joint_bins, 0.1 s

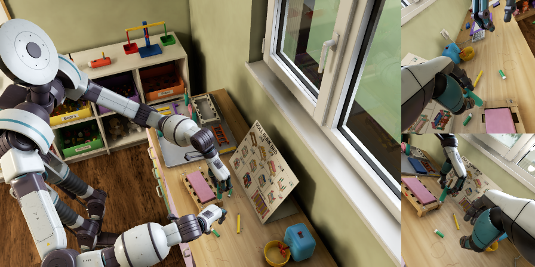R joints 62 52 -39 89 87 -57 -35, 779 -301 208, 11 14 -98, 61 77 18, 40, tips 22 27 153, 34 88 154, 9 88 154. L joints 64 14 -44 86 37 -72 3, 797 -68 155, 0 0 -100, -76 65 0, 15, tips 21 -40 153, 34 -76 154, 9 -76 154. Torso joints 496. Base. Camera 843 -1106 1564, -8 70 -71, 100 6 -5

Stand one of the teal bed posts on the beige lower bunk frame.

128 128 128 128 128 128 128 86 128 128 128 128 128 128 128 128 128 127 128 128 128 128 129 128 1 128 128 128 128 128 128 128 128 128 128 128 128 128
